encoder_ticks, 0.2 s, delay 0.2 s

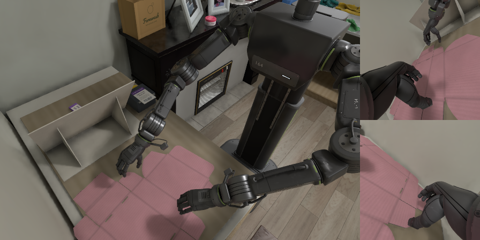R joints 50 21 -54 57 18 -41 42, 716 -176 77, 24 0 -97, 97 0 24, 52, tips 12 7 105, 18 72 106, 3 72 105, -10 73 102, -23 74 92. L joints 76 28 -106 66 102 -14 -18, 652 80 97, 16 -17 -97, -69 69 -23, 53, tips 13 -7 105, 18 -72 105, 3 -72 105, -10 -73 102, -23 -74 92. Torso joints 772. Base. Camera 889 252 824, -48 -48 -73, -72 70 2
2621,2284,1432,2693,2252,1587,2528,52,12,7,105,18,72,106,3,72,105,-10,73,102,-23,74,92,2912,2370,843,2801,3214,1884,1848,53,13,-7,105,18,-72,105,3,-72,105,-10,-73,102,-23,-74,92,772,0,0,2048

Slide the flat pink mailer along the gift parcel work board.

2618,2279,1433,2682,2244,1596,2533,52,12,7,105,18,72,106,3,72,105,-10,73,102,-23,74,92,2844,2355,907,2746,3250,1877,1742,53,13,-7,105,18,-72,105,3,-73,105,-10,-72,102,-23,-74,92,772,0,0,2048
